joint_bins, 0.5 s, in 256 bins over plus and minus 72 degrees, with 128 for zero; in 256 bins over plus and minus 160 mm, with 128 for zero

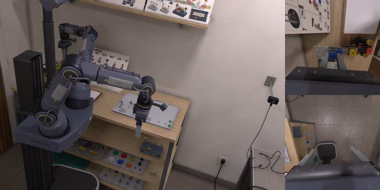R joints -16 31 -7 71 -16 82 13, 528 -189 360, 0 0 -100, 0 -100 0, 110. L joints 110 43 -47 57 47 80 -159, -282 647 213, 0 -1 -100, -17 -99 1, 25. Torso joints 584. Base. Camera 665 -1159 1136, -13 84 -52, 97 23 13

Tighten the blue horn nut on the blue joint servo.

128 128 128 128 128 128 128 255 127 128 125 130 131 128 137 93 128 128 128 128
